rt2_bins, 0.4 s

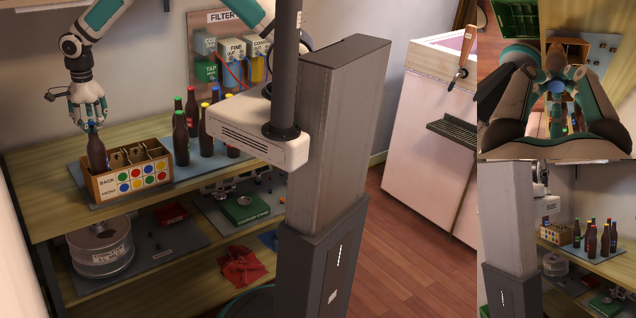R 548 328 275, 0 0 -100, 41 -91 0, 21, tips 0 -19 146, 17 -6 147, 11 15 146, -11 15 147, -17 -6 146. Base. Camera -579 899 888, 57 -63 -52, -73 -68 1

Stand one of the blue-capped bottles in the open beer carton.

0 128 128 91 128 128 128 245 128 128 128 128 128 128 128 128 128 128 128 128 128 128 128 128 128 128
